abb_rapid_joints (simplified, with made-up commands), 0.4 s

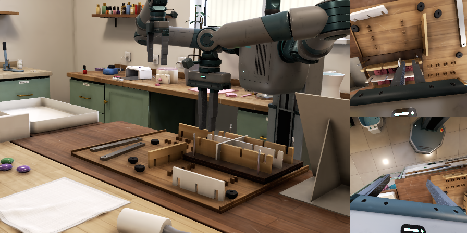R joints 91 46 -60 123 -72 115 -98, 468 -232 273, 0 0 -100, 0 100 0, 128. L joints 114 55 -119 106 -79 78 65, 574 360 127, -1 0 -100, 33 -94 0, 24. Torso joints 705. Base. Camera 1249 1432 425, -46 -87 -21, -89 46 3
T_ROB_R: MoveAbsJ [90.9,45.5,-60.0,123.0,-71.6,115.0,-98.3], v10, fine, tool0;
T_ROB_R: g_MoveTo 128.0;
T_ROB_L: MoveAbsJ [113.7,55.4,-118.8,106.2,-79.5,78.1,65.4], v10, fine, tool0;
T_ROB_L: g_MoveTo 24.1;
Set_torso [705.3];
Set_base [0.0,0.0,0.0];

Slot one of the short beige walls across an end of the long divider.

T_ROB_R: MoveAbsJ [91.1,45.5,-59.9,123.1,-71.4,115.0,-98.1], v10, fine, tool0;
T_ROB_L: MoveAbsJ [106.5,40.8,-116.9,83.7,-75.6,75.9,57.2], v300, fine, tool0;
